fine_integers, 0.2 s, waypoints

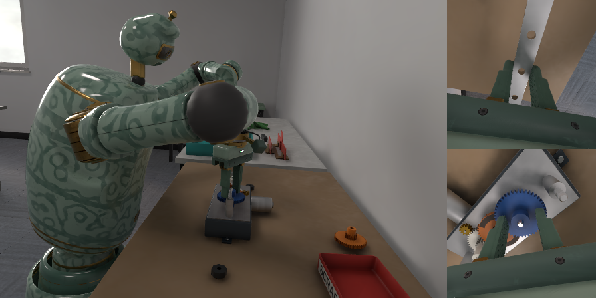R 435 -131 94, 0 0 -100, -60 -80 0, 38. L 421 211 170, 0 0 -100, -100 9 0, 24. Base. Camera 392 -892 383, 2 97 -23, 100 -1 5
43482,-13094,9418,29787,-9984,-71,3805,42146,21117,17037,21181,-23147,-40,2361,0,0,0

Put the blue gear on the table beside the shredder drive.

43440,-13073,9463,29798,-9977,-58,5,42141,21121,17065,21185,-23150,-30,13,-4,3,0
